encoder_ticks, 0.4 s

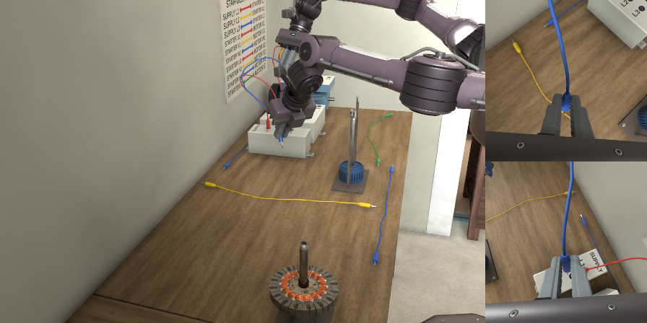R joints 140 66 -131 73 -70 37 -130, 576 -444 291, 42 40 -82, 77 -63 9, 11. L joints 101 5 -94 67 -59 10 -90, 606 -138 198, 24 -48 -85, -91 -41 -3, 10. Torso joints 691. Base. Camera 683 1016 667, 2 -90 -43, -100 0 -5
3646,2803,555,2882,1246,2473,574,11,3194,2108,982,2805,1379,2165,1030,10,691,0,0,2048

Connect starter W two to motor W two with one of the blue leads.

3591,2819,631,2747,1284,2570,534,0,3133,2110,1052,2907,1480,1924,1193,0,692,0,0,2048
